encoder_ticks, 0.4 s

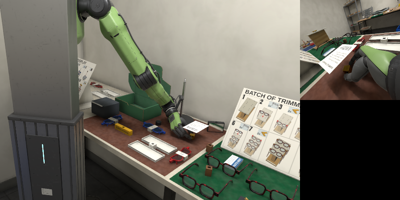R joints -10 37 58 -99 -157, 103 -606 18, -22 -76 -61, -96 27 1, 21, tips 15 22 124, 15 72 125, 6 43 74, -10 40 67. Torso joints 832. Base. Camera -993 -460 578, 94 5 -34, 8 -99 7
1933,2464,2710,917,262,21,15,22,124,15,72,125,6,43,74,-10,40,67,832,0,0,2048

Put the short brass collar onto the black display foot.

1934,2468,2698,930,256,21,15,21,124,15,72,125,6,44,74,-10,40,67,832,0,0,2048
